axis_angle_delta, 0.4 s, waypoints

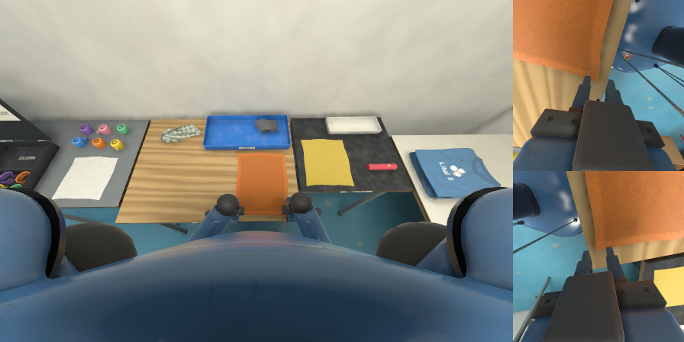R 275 -149 837, 8 1 -100, 100 2 8, 30. L 271 94 837, 8 0 -100, -100 -2 -8, 30. Base. Head 0 63. Camera 91 -3 1623, 46 0 -89, 0 -100 0

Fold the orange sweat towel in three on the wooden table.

right position: 0.8 -0.3 -3.9; rotation: -0.16 0.14 -0.98 1.0
left position: 1.2 0.3 -3.9; rotation: -0.16 0.14 -0.98 1.0
base: 0.1 0.1 0.0
head: -0.1 -0.1
